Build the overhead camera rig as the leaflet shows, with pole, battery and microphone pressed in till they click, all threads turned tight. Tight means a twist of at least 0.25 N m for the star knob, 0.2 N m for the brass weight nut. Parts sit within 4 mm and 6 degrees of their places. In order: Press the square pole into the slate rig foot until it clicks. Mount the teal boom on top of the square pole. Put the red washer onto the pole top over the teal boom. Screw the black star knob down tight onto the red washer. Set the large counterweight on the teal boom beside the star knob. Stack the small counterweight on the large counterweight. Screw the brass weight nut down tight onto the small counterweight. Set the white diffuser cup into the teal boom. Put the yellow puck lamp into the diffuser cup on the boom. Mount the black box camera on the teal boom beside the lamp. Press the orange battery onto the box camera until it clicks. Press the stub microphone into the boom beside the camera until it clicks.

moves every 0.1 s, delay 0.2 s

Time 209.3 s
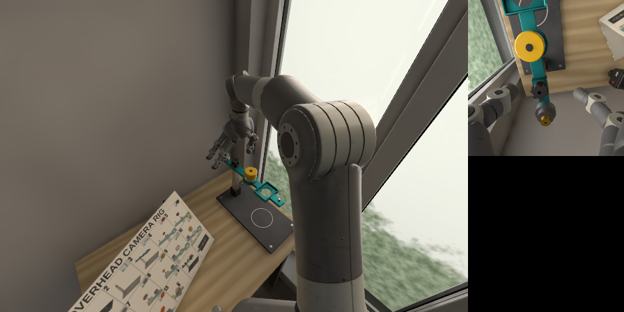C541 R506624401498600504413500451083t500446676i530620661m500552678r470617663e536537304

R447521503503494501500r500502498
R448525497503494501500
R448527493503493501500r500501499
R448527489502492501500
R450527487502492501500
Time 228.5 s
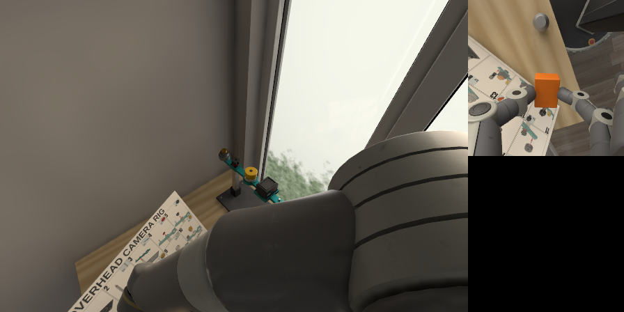C541 R472663277499600500516500401028t500474674i530604673m500526677r470596676e541524254

R527473541500531499500i500497501
R528474541500531499500i500496502
R528475541501531498500t500538481i500495502
R528477541501531498500i500495502
R528478541500531499500
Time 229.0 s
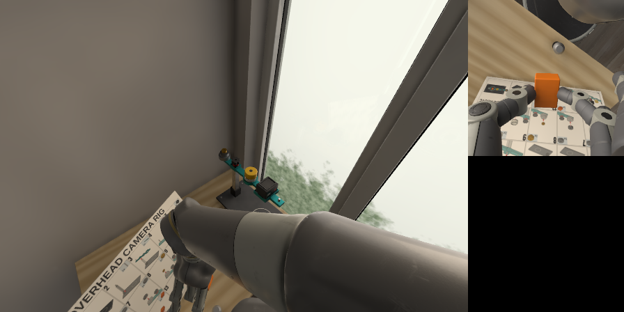C541 R485649297499600499464499407028t500474674i530601674m500526677r470594676e546525243

R528479540500531499500i500497501
R529480540500531499500
R529480540501531499500
R528481540501531499500
R528482540500531499500
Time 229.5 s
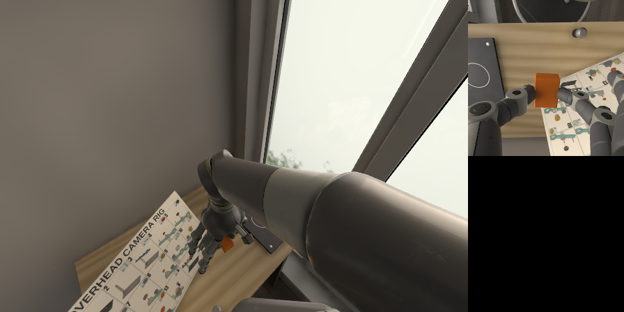C541 R500637319499600499418499443028t500474674i530595676m500526677r470594676e545525243

R528483540500530499500
R528485540500530499500
R528486539501530499500
R528487540501530499500
R528488539501530500500
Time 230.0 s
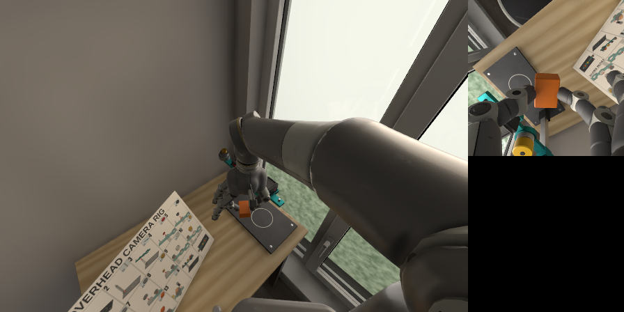C541 R517627344500600499400500505028t500474674i530595676m500526677r470594676e544524257

R528490539500530500500
R528493539500530500500
R527502538501529499500
R523510533501525499500
R515517521501517500500
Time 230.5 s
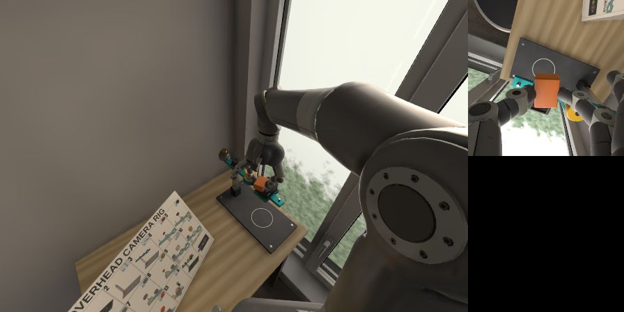C541 R532622366500600499419500559028t500474674i530595676m500526677r470594676e547525274

R507520509501508500500
R502513502
hold
hold
hold
